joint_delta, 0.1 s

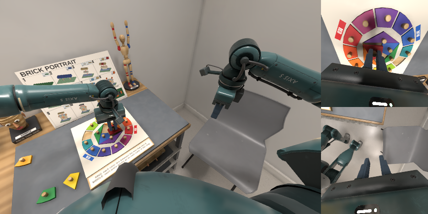R joints 62 69 -51 126 -90 106 9, 352 -291 205, 0 0 -100, 71 -70 -1, 28. L joints 91 23 -110 88 -92 78 -99, 482 115 69, 0 15 -99, -25 96 15, 11. Torso joints 402. Base. Camera 108 -20 532, 69 -17 -71, -24 -97 0

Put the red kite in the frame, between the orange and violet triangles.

L499500499500499499501489
